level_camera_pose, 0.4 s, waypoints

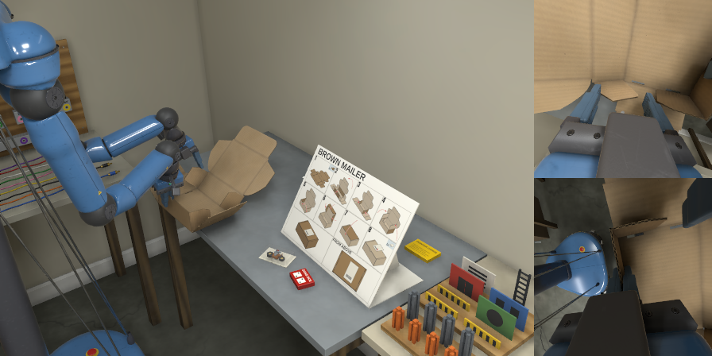R -396 960 1591, -19 95 25, 81 1 58, 7. L -329 919 1724, 20 97 14, -80 24 -55, 76. Base. Camera 1803, -3 49 87, 100 6 0
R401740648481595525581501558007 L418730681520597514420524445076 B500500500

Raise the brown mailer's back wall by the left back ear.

R402740648482595526582500557000 L411729676501600501418501443075
